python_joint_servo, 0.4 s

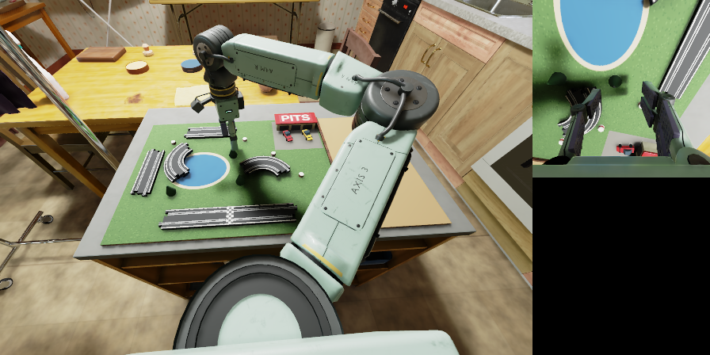R joints 45 108 -84 102 -71 91 -48, 714 68 916, 1 0 -100, 96 27 1, 63. Torso joints 606. Base. Head -4 52. Camera 231 -5 1328, 61 -4 -79, -7 -100 0
arm.servo_j([0.792, 1.892, -1.473, 1.777, -1.246, 1.589, -0.836])
arm.gripper.move(0.063)
torso.move(0.606)
base.move(0.000, 0.000, 0.000)
head.move(-0.070, 0.909)

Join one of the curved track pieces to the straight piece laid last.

arm.servo_j([1.016, 1.864, -1.397, 2.011, -1.230, 1.602, -0.970])
head.move(-0.068, 0.909)
